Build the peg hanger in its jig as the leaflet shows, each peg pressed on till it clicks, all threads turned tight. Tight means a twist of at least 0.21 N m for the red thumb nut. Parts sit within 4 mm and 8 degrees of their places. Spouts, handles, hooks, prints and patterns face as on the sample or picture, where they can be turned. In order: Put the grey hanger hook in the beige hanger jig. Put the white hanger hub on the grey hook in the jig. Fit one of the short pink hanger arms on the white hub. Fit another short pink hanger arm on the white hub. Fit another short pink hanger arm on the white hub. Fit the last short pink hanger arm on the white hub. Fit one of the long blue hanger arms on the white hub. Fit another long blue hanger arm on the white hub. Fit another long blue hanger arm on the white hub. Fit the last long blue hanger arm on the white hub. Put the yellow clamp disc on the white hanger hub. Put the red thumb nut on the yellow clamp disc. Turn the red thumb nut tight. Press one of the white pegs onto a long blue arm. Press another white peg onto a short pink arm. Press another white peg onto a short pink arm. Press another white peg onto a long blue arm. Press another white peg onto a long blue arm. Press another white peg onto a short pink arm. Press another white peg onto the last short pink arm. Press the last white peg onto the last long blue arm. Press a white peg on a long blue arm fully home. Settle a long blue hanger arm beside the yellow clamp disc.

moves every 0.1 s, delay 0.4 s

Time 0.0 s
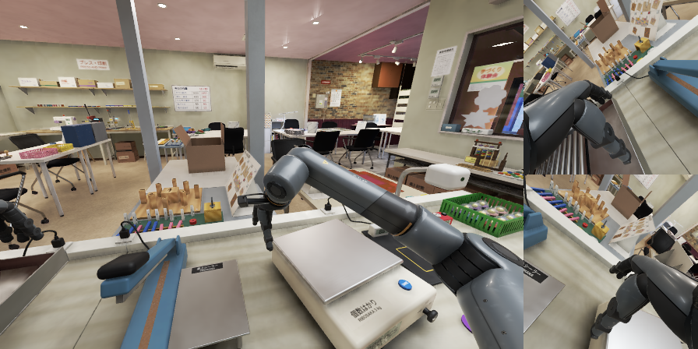C519 R500582368500600500475500597096t517487622i529606624m506607625r482607621e586561313 L391557316500600500524500403096t517513622i529394623m506393625r482393621e371564224 E486519

hold
R500499500 L500499500
R500495500e500496500 L500496500e500496500
R500491500e500491500 L500491500e500491500
R500487500e500486500 L500486499e500486500
R500483499e500483500 L500483499e500483500
R500478500e500480500 L500479500e500480500
R500475500e500477500 L500475500e500476501
R501473500e499475500 L501472500e500474501
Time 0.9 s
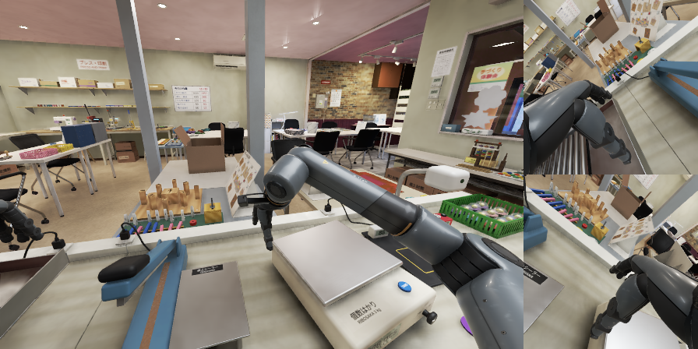C519 R500582368500600500475500597096t517487622i529606624m506607625r482607621e586561313 L391557316500600500524500403096t517513622i529394623m506393625r482393621e371564224 E486519

R501474500e500476500 L501474500e500475501
R500477500e500478500 L500478500e500478500
R500478500e500478500 L500478500e500478500
R500478500e500477500 L500477500e500478500
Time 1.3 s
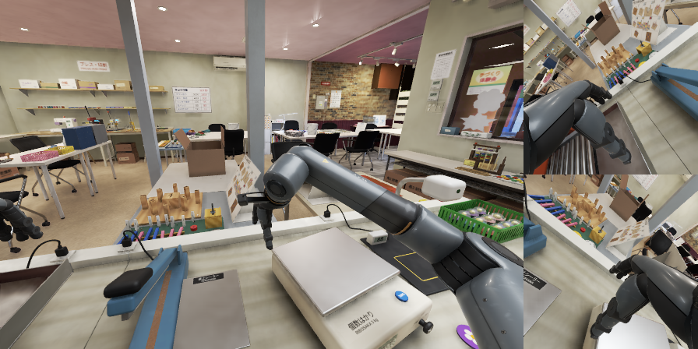C519 R500581368500600500475500597096t517487622i529606624m506607625r482607621e586559313 L391556316500600500524500403096t517513622i529394623m506393625r482393621e371562225 E486519

R500479500e500479500 L500479500e500480500
R500481499e500481500 L500481500e500481500
R500481499e500481500 L500481500e500481500
R500483500e500483500 L500483500e500483500
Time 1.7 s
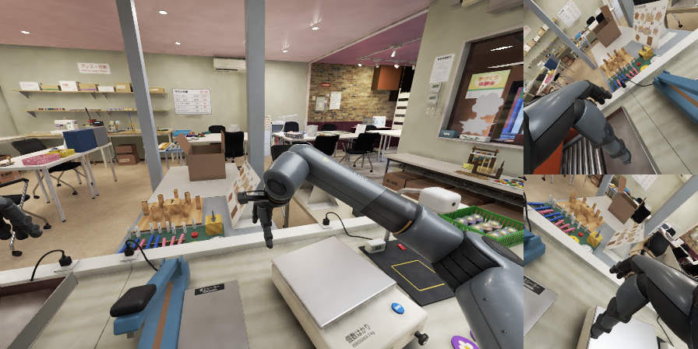C519 R500580368500600500475500597096t517487622i529606624m506607625r482607621e586560313 L391555316500600500524500403096t517513622i529394623m506393625r482393621e371563225 E486519

R500485500e500485500 L500486500e500485500
R500486500e500486500 L500486500e500485500
R500484500e500484500 L500483500e500484500
R500483500e500483500 L500482500e500483500
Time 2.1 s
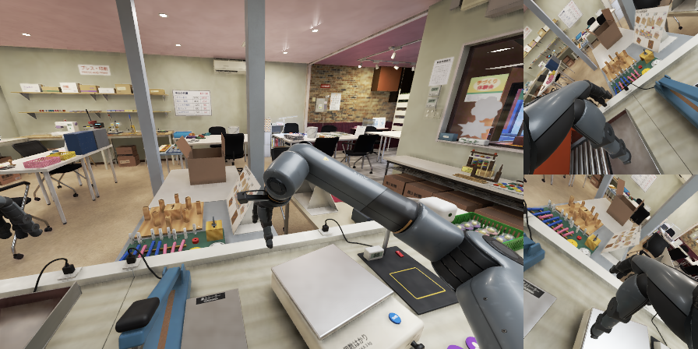C519 R500580368500600500475500597096t517487622i529606624m506607625r482607621e586559313 L391555316500600500524500403096t517513622i529394623m506393625r482393621e371562225 E486519

R500482500e500482500 L500482499e500483500
R500483500e500483500 L500484499e500483499
R500482500e500482500 L500483500e500482499
R500481499e500481500 L500480500e500481500
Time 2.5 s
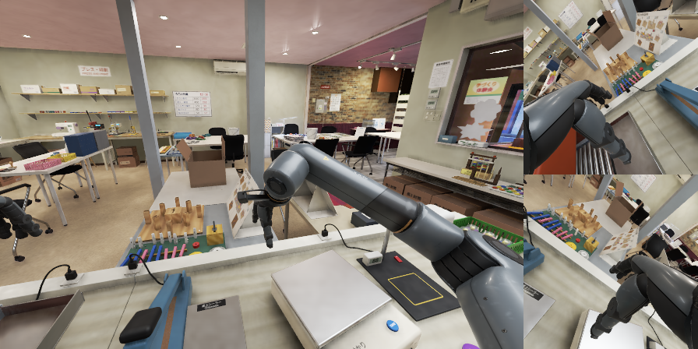C519 R500580368500600500475500597096t517487622i529606624m506607625r482607621e586560313 L391555316500600500524500403096t517513622i529394623m506393625r482393621e371562225 E486519

R500482500e500482500 L500481500e500482501
R501483500e500483500 L500483500e501483500
R500481500e500482500 L500482500e500482500
R500478500e500479500 L500479500e500479500
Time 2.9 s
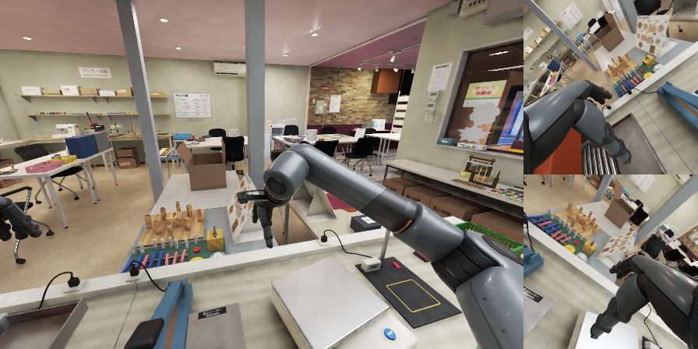C519 R500580368500600500475500597096t517487622i529606624m506607625r482607621e586560313 L391555316500600500524500403096t517513622i529394623m506393625r482393621e371562225 E486519

R500478500e500477500 L500478500e500478500
R500479499e501478500 L501478500e500478500
R500479500e500479500 L501479500e500479500
R501478500e500479500 L500478499e500478499
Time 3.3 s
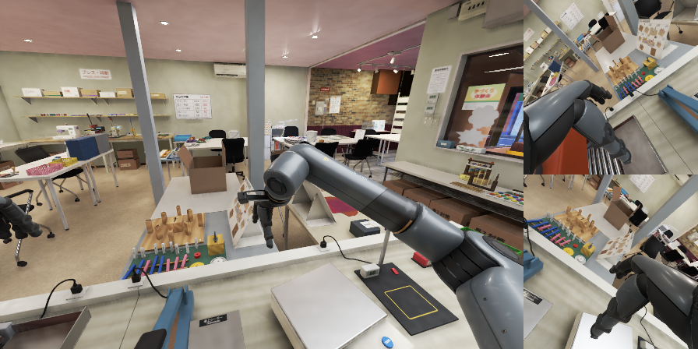C519 R500580368500600500475500597096t517487622i529606624m506607625r482607621e586559313 L391555316500600500524500403096t517513622i529394623m506393625r482393621e371561225 E486519

R500479500e500479500 L500479500e500479499
R500482500e501480500 L500482500e500481499
R500486500e501482499 L500486500e500484499
R500490500e501487499 L500490500e500489499
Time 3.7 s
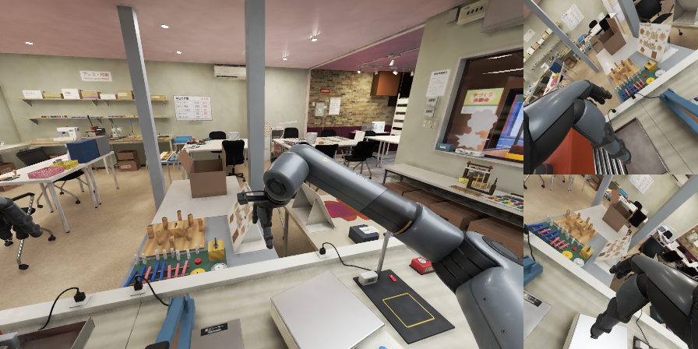C519 R500581368500600500475500597096t517487622i529606624m506607625r482607621e586560313 L391555316500600500524500403096t517513622i529394623m506393625r482393621e371563225 E486519

R500494500 L500494500e500495500
Le500497499
hold
hold
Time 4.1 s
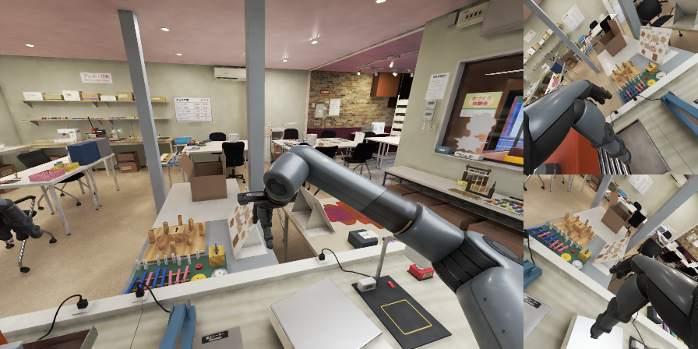C519 R500581368500600500475500597096t517487622i529606624m506607625r482607621e586560313 L391556316500600500524500403096t517513622i529394623m506393625r482393621e371563224 E486519

hold
hold
L501505500500501500500
L504521503499503501500e501514502
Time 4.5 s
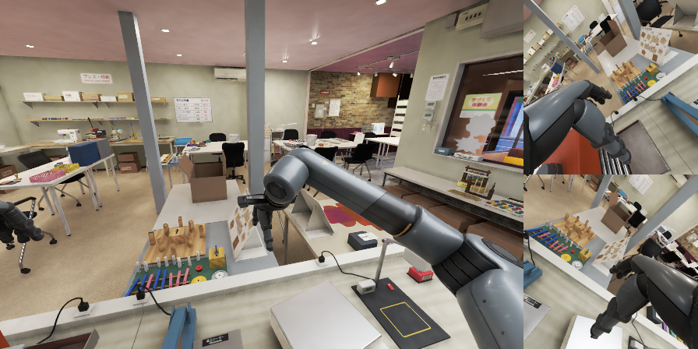C519 R500583368500600500475500597096t517487622i529606623m506607625r482607621e586561313 L391557316500600500524500403096t517513622i529394623m506393625r482393621e371564224 E486519

L508542506497507502500e502528502
L513562507496510501500e505542499
L520575503497512501500e510552494
L527579496498513501500e516559488
L531574489500513500500e523560484
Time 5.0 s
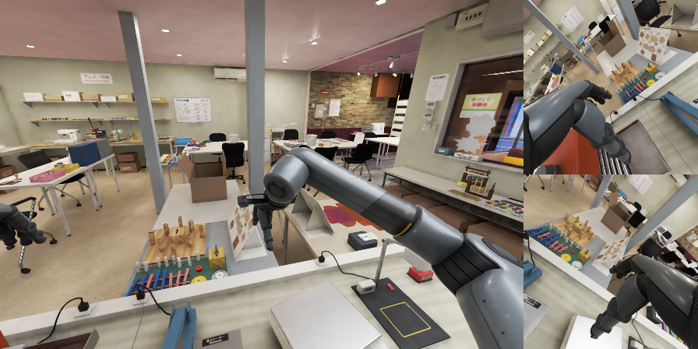C519 R500582368500600500475500597096t517487622i529606623m506607625r482607621e586561313 L392561317499600500522500403096t517513622i529394623m506393625r482393621e371566224 E486519

L532562485501512498500e526555478
L529547484502509498500e526544477
L523533486503506498500e523532479
L515519490502504499500e516520485
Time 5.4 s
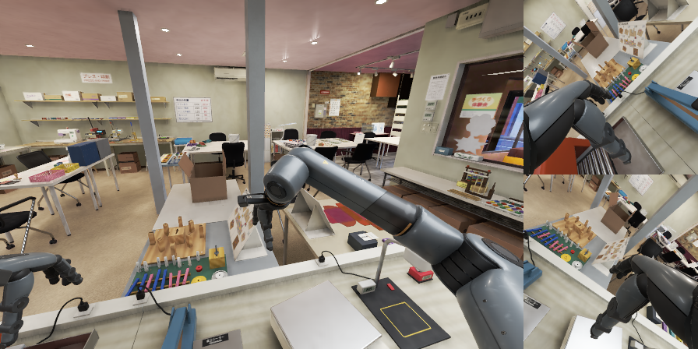C519 R500582368500600500475500597096t517487622i529606623m506607625r482607621e586561313 L400590318497600496506496400096t517513622i529394623m506393625r482393621e376587222 E486519

L507508495
hold
hold
hold
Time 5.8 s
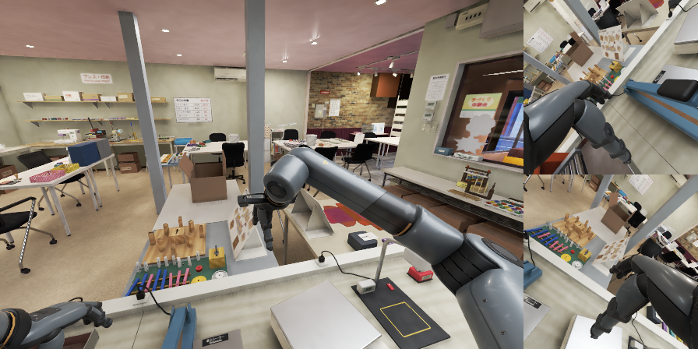C519 R500582368500600500475500597096t517487622i529606623m506607625r482607621e586561313 L411610313499600499492499400096t517513622i529394623m506393625r482393621e386607212 E486519

hold
R500500499
R500502498499501502500
R499507496496502507500e509501495
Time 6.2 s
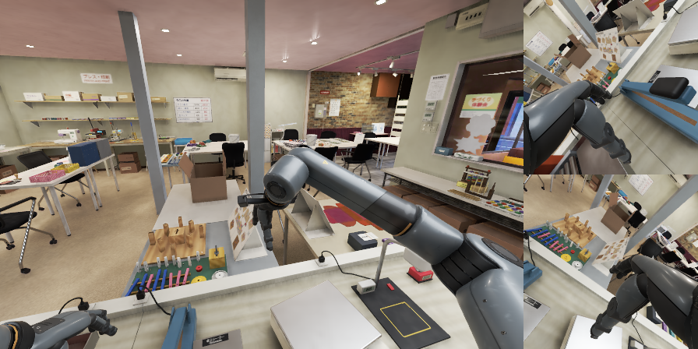C519 R500582368500600500475500597096t517487622i529606623m506607625r482607621e586561313 L413614311500600500490500401096t517513622i529394623m506393625r482393621e388609211 E486519

R498513492493504514500e514505491
R498518486489507520500e521507486
R498520482484511526500e526507481
R498517480479515531500e528505477
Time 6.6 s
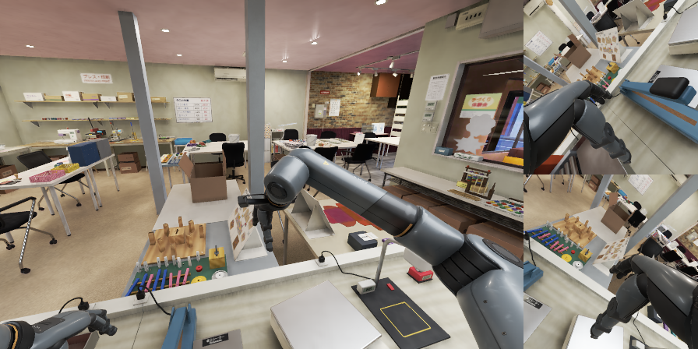C519 R500583368497600499476501597096t517487622i529606623m506607625r482607621e586561313 L413614311500600500490500400096t517513622i529394623m506393625r482393621e388609211 E486519

R499513478475520535500e531503472
R502508480470526538500e533500467
R507501485466531540500e531498464
R513497494464536540500e529491463
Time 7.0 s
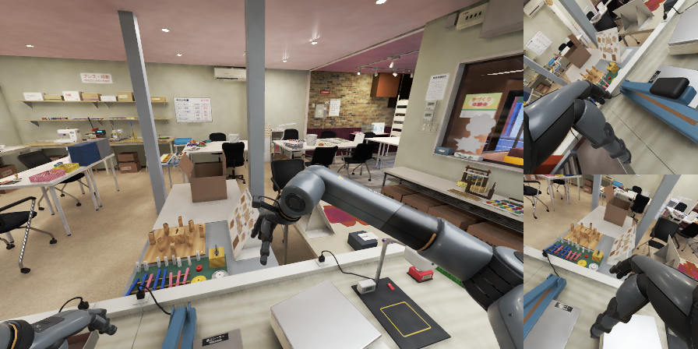C519 R498589362471595485484510598096t517487622i529606623m506607625r482607621e595563307 L413613311500600500490500401096t517513622i529394623m506393625r482393621e388609211 E486519

R521497504462540539500e524484463
R530500513461543537500e521481464
R539504521462545534500e515479468
R545510524465545531500e511476472
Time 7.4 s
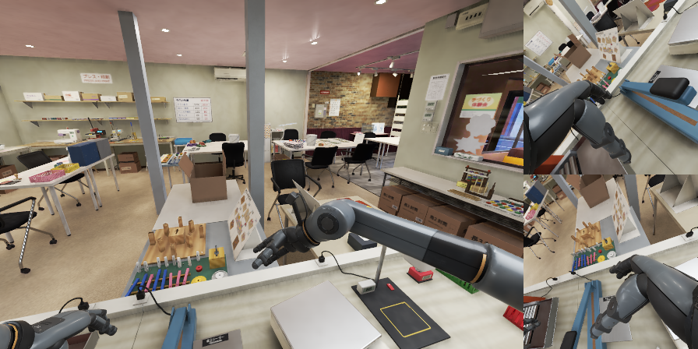C519 R497591353415546476506554584096t517487622i529606623m506607625r482607621e608564294 L413614311500600500490500400096t517513622i529394623m506393625r482393621e388609211 E486519

R549516523470544527500
R550520519475540522500
R547521514479535517500
R540518509484528512500
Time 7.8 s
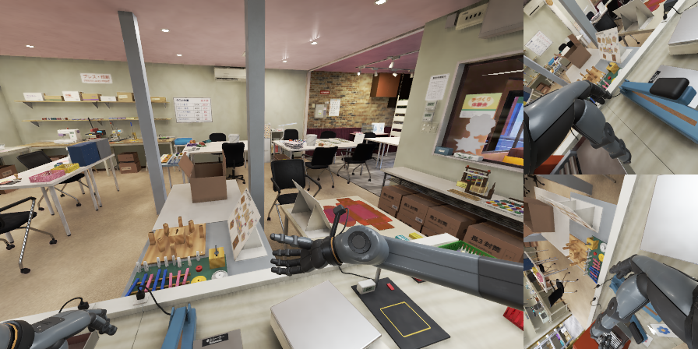C519 R511590362404495527505593535096t517487622i529606623m506607625r482607621e617556279 L413613311500600500490500400096t517513622i529394623m506393625r482393621e388609211 E486519

R529513505490520508500
R517508502495511504500
R506503500498504502500
hold
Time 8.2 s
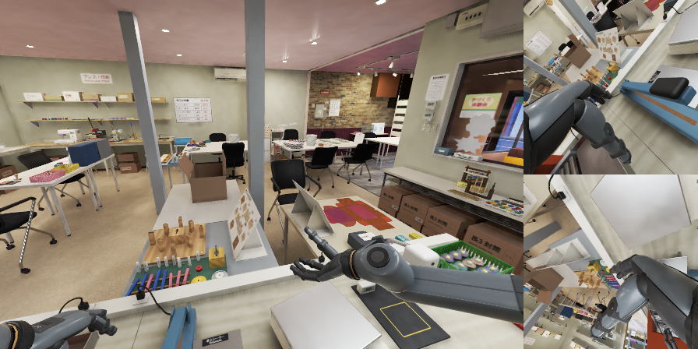C519 R532598371437489577486599502096t517487622i529606623m506607625r482607621e618546272 L413614311500600500490500400096t517513622i529394623m506393625r482393621e388609211 E486519

hold
hold
R499499500500500500500
R498498501499502504500
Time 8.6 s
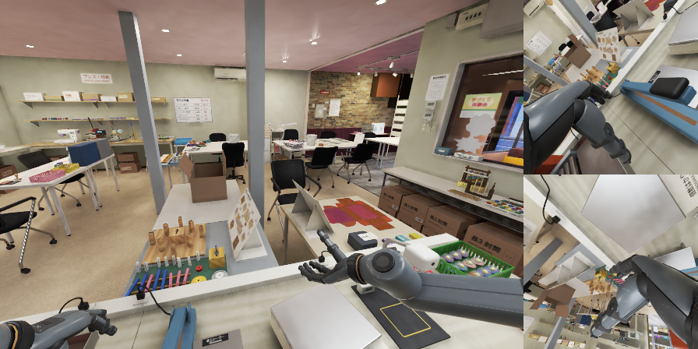C519 R539601372449492586480598497096t517487622i529606623m506607625r482607621e618543270 L413614311500600500490500400096t517513622i529394623m506393625r482393621e388609211 E486519

R495496504498507510500
R493494506497512517500
R491492508495516524500e504527505
R492493509493520531500e504534506
R494494508490524536500e501540507
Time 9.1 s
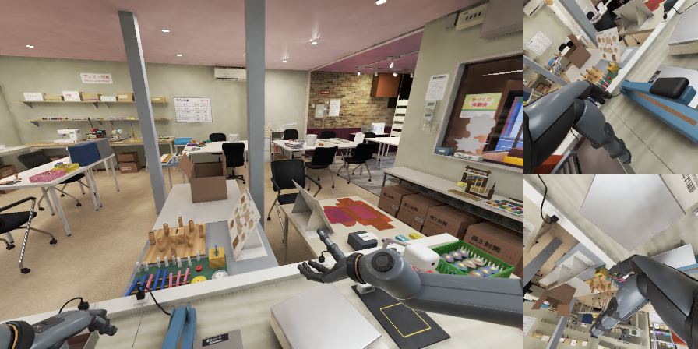C519 R539600372452491587476597497096t517487622i529606623m506607625r482607621e618543270 L413614311500600500490500400096t517513622i529394623m506393625r482393621e388609211 E486519

R496495507487528541500
R500502504483530545500
R502508499481532548500
R504515493478533548500
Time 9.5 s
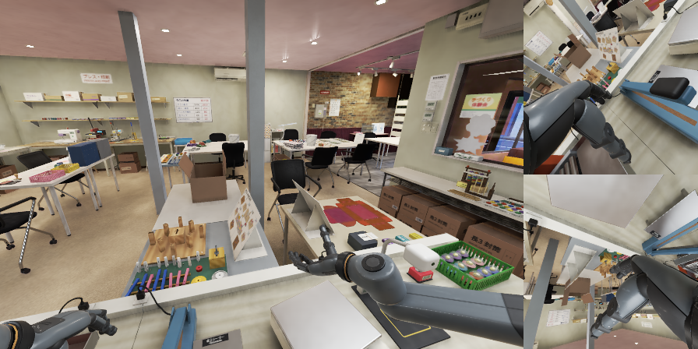C519 R536597376481485597440580500096t517487622i529606623m506607625r482607621e619554272 L413614311500600500490500400096t517513622i529394623m506393625r482393621e388609211 E486519

R503520487476534548500e486555498
R501525482474534547500e481556496
R497528476473533544500e478552495
R494528472473531540500e477547493
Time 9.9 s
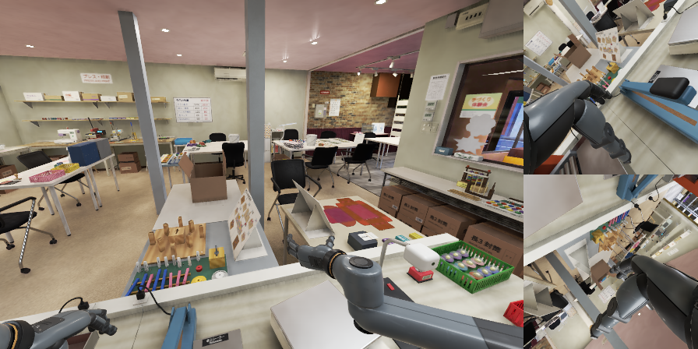C519 R538600377528516595407528523096t517487622i529606623m506607625r482607621e618573275 L413613311500600500490500400096t517513622i529394623m506393625r482393621e388609211 E486519

R492525469473529535500e475542492
R490521469474526531500e475536492
R490517470477522526500e477530491
R490513473480518520500e479524493
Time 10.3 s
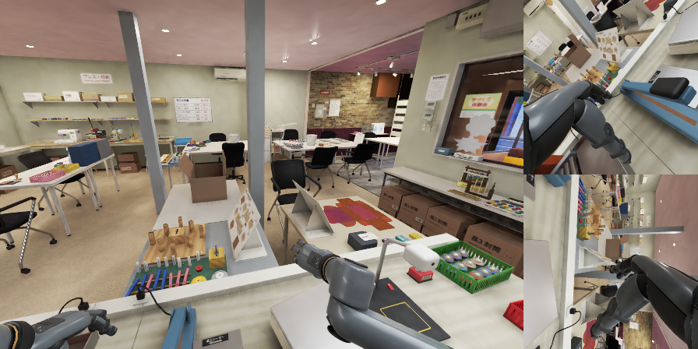C519 R539613368537572559425485565096t517487622i529606623m506607625r482607621e611596273 L413614311500600500490500400096t517513622i529394623m506393625r482393621e388609211 E486519

R491509477483515515500e482518495
R493506483487511510500e487514496
R496504490492506506500
R499502496
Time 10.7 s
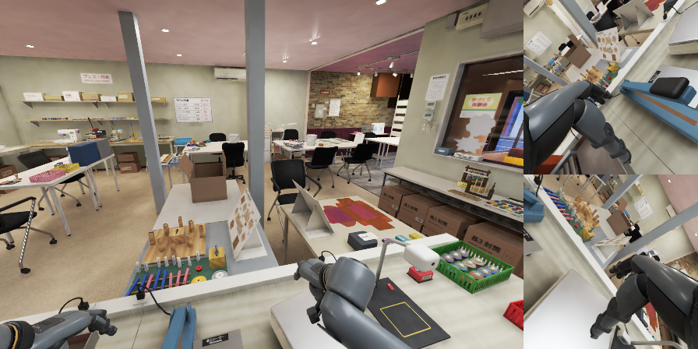C519 R534622353513598517461489591096t517487622i529606623m506607625r482607621e601612269 L413614311500600500490500400096t517513622i529394623m506393625r482393621e388609211 E486519

R500500499
R500500500500500500500
hold
hold
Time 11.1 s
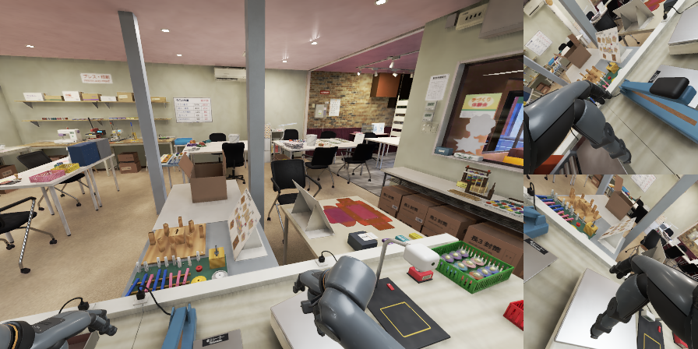C519 R531625346500600500475500597096t517487622i529606623m506607625r482607621e595618267 L413614311500600500490500400096t517513622i529394623m506393625r482393621e388609211 E486519

E509501
E529504
E558508
E589513
E618517
E641520
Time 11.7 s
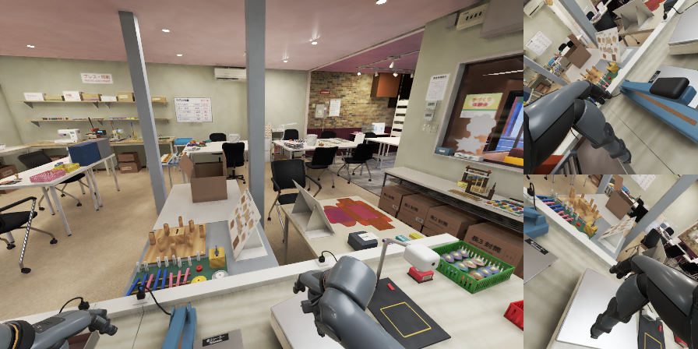C519 R532625346500600500475500597096t517487622i529606623m506607625r482607621e595618266 L414614311500600500489500401096t517513622i529394623m506393625r482393621e388609212 E486519

E657522
E664523
E663523
E653521
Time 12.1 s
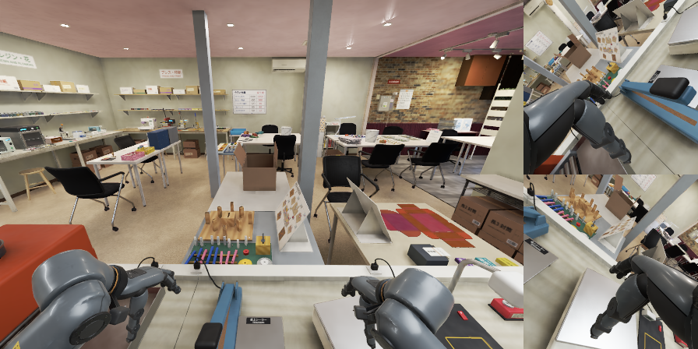C521 R567624330500600500507500600096t517487622i529606623m506607625r482607621e602617235 L445613334500600500459500409096t517513622i529394623m506393625r482393621e389608247 E504521

E635519
E609515
E578511
E546506
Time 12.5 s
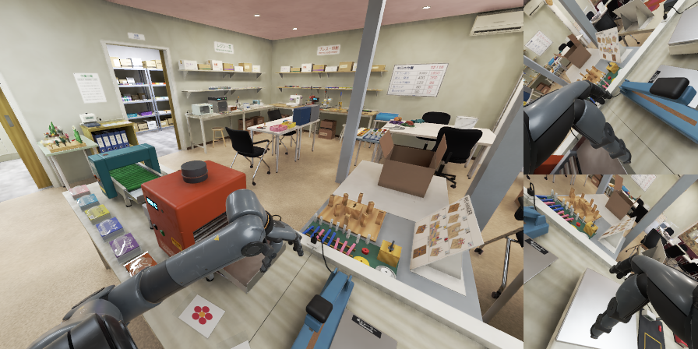C527 R617622265500600500568500573096t517487622i529606623m506607625r482607621e584615168 L524610345500600500411500455096t517513622i529394623m506393625r482393621e426605313 E543527

hold
hold
hold
hold
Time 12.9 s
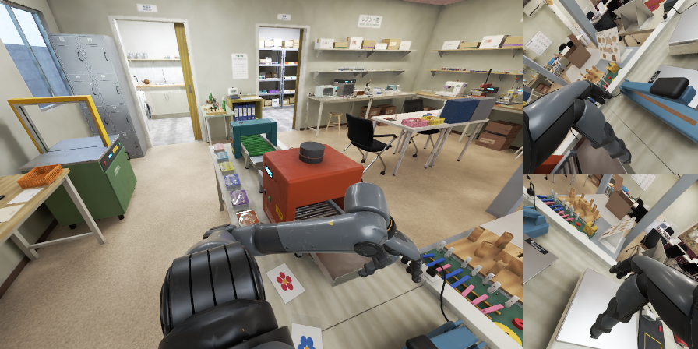C531 R620620202500600500595500530096t517487622i529606623m506607625r482607621e544613135 L579609318500600500400500505096t517513622i529394623m506393625r482393621e478604339 E573531

hold
hold
Le501504497
Le505516487
L500500500e511526477
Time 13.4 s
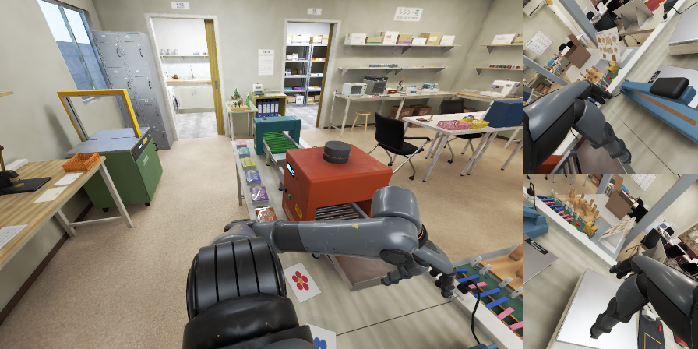C532 R618620193500600500597500522096t517487622i529606623m506607625r482607621e537613132 L586609312500600500401500513096t517513622i529394623m506393625r482393621e486604340 E577531

Le514529471
Le515527469
L500500499e516524468
L499501499e517522468
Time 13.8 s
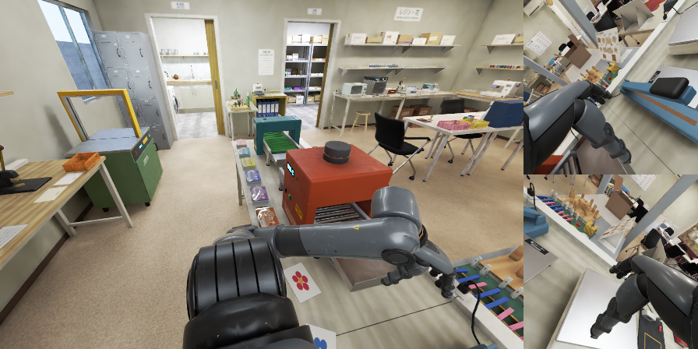C532 R618620193500600500597500522096t517487622i529606623m506607625r482607621e537613132 L586609312500600500401500513096t517513622i529394623m506393625r482393621e488606338 E577531

Le518519467
Le519516466
Le515511473
L500500499500500501500
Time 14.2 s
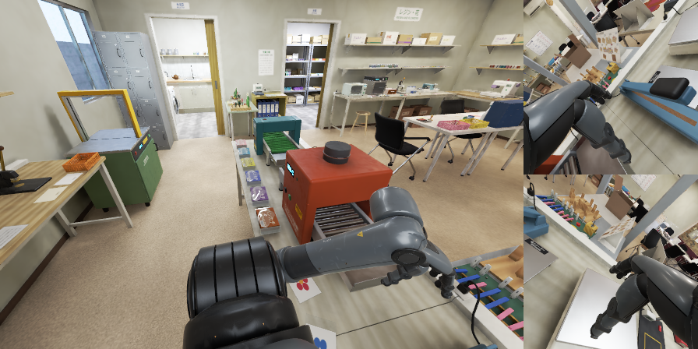C532 R618620193500600500597500522096t517487622i529606623m506607625r482607621e536613132 L586609312500600500401500513096t517513622i529394623m506393625r482393621e494618325 E577531

hold
hold
hold
hold
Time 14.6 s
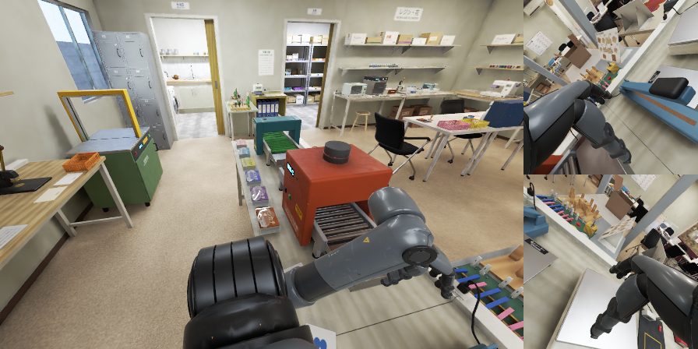C531 R617620193500600500597500522096t517487622i529606623m506607625r482607621e536613132 L586608312500600500401500513096t517513622i529394623m506393625r482393621e501625311 E577531

Re498505506
Re496514518 L500500500
Re494520527
Re494520530
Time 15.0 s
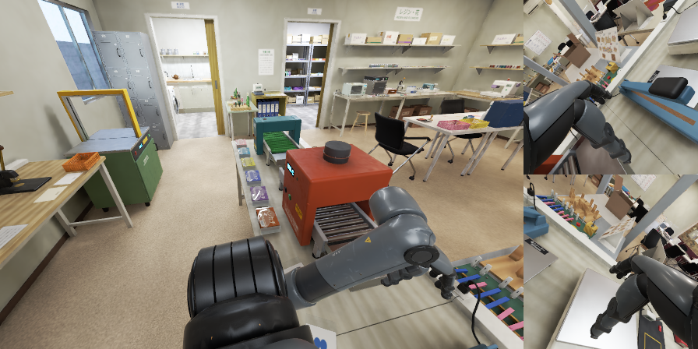C532 R618620193500600500597500522096t517487622i529606623m506607625r482607621e537613132 L586608312500600500401500513096t517513622i529394623m506393625r482393621e502625311 E577531

R500499500e494518531
Re495515530
hold
Re499503508
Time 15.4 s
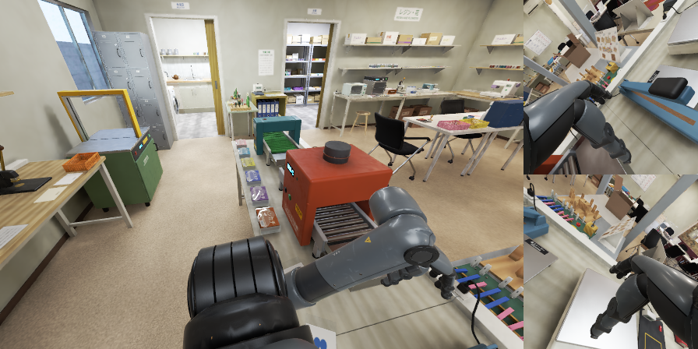C532 R617620193500600500597500522096t517487622i529606623m506607625r482607621e535618138 L586609312500600500401500513096t517513622i529394623m506393625r482393621e501625311 E577531

hold
R500500500
hold
E499501
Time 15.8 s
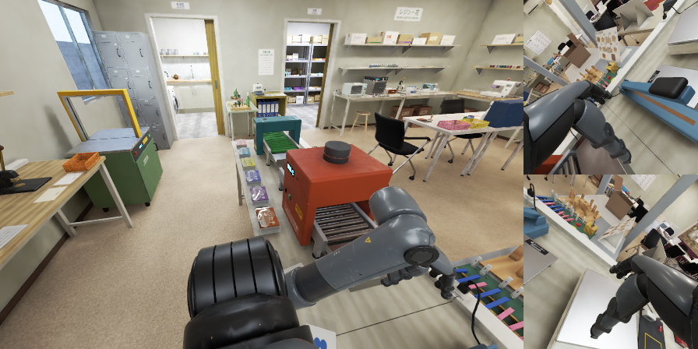C532 R617620193500600500597500522096t517487622i529606623m506607625r482607621e533624149 L586609312500600500401500513096t517513622i529394623m506393625r482393621e501625311 E577531

E489502
E466505
E435510
E402515
E375519
